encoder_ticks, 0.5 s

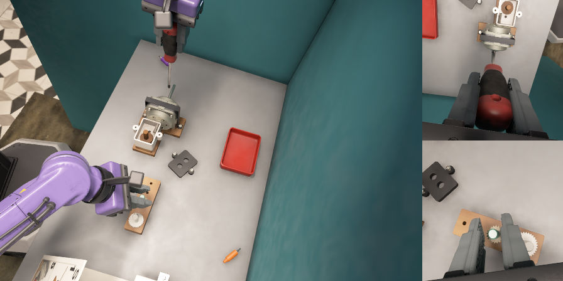R joints 92 59 77 114 41 63 34, 569 -191 74, 55 15 -82, 27 -96 0, 23. L joints 134 -8 28 46 20 -109 137, 597 55 306, -1 1 -100, -97 24 1, 32. Torso joints 748. Camera 640 -404 788, 9 46 -88, 99 6 13
3091,2714,2921,3347,2519,2768,2441,23,3571,1957,2370,2576,2272,809,3605,32,748

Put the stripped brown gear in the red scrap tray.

3139,2657,2944,3345,2610,2783,2346,23,3570,1957,2370,2574,2272,808,3605,1,748
